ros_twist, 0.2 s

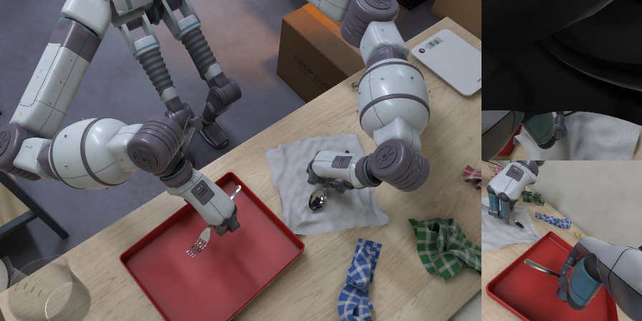R 750 -314 920, 0 0 -100, 98 21 0, 0, tips 24 46 133, 28 66 135, 9 55 83. L 812 -33 871, 0 1 -100, 88 48 0, 0, tips 24 -48 133, 28 -66 135, 9 -55 84. Base. Camera 1067 -472 1790, -41 29 -87, 58 81 0

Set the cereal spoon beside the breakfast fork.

right_twist: {linear: {x: 0.000, y: 0.000, z: 0.000}, angular: {x: 0.00, y: 0.00, z: 0.00}}
right_gripper: {position: 0.000}
right_thumb: {thumb_x: 0.000, thumb_y: 0.000, thumb_z: 0.000}
right_index: {index_x: 0.000, index_y: 0.000, index_z: 0.000}
right_middle: {middle_x: 0.000, middle_y: 0.000, middle_z: 0.000}
left_twist: {linear: {x: 0.000, y: -0.001, z: -0.035}, angular: {x: 0.00, y: 0.00, z: 0.00}}
left_gripper: {position: 0.000}
left_thumb: {thumb_x: 0.000, thumb_y: 0.000, thumb_z: 0.000}
left_index: {index_x: 0.000, index_y: 0.000, index_z: 0.000}
left_middle: {middle_x: 0.000, middle_y: 0.000, middle_z: 0.000}
cmd_vel: {linear: {x: 0.000, y: 0.000}, angular: {z: 0.00}}
